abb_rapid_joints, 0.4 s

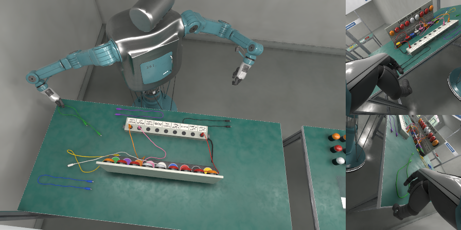R joints -44 22 87 59 87 -94 -118, -96 -618 25, 4 -8 -100, 94 34 1, 42, tips 15 8 118, 15 85 119, 6 44 74. L joints -2 58 22 105 93 -86 -29, 367 402 189, -17 -20 -97, -77 64 0, 10, tips 18 -29 106, 18 -65 107, 6 -44 74. Torso joints 353. Base. Camera 818 -320 1293, -35 23 -91, 49 87 3
T_ROB_R: MoveAbsJ [-44.0,22.1,86.8,58.9,86.8,-94.4,-117.6], vmax, fine, tool0;
T_ROB_R: g_MoveTo 41.7;
T_ROB_R: Set_thumb [14.7,8.0,117.8];
T_ROB_R: Set_index [15.3,85.4,118.9];
T_ROB_R: Set_middle [5.9,44.0,74.3];
T_ROB_L: MoveAbsJ [-2.0,57.6,21.6,104.8,93.2,-85.7,-29.1], vmax, fine, tool0;
T_ROB_L: g_MoveTo 10.0;
T_ROB_L: Set_thumb [17.8,-29.4,105.9];
T_ROB_L: Set_index [17.5,-64.9,107.4];
T_ROB_L: Set_middle [6.4,-43.8,74.3];
Set_torso [353.1];
Set_base [0.0,0.0,0.0];

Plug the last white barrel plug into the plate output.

T_ROB_R: MoveAbsJ [-44.5,21.9,87.2,60.1,87.1,-94.9,-116.6], vmax, fine, tool0;
T_ROB_R: g_MoveTo 41.5;
T_ROB_R: Set_thumb [14.4,8.8,118.1];
T_ROB_R: Set_index [15.1,84.8,118.2];
T_ROB_R: Set_middle [5.9,44.0,74.5];
T_ROB_L: g_MoveTo 10.2;
T_ROB_L: Set_thumb [17.8,-29.3,105.9];
T_ROB_L: Set_index [17.4,-64.6,107.3];
T_ROB_L: Set_middle [6.3,-43.5,73.8];
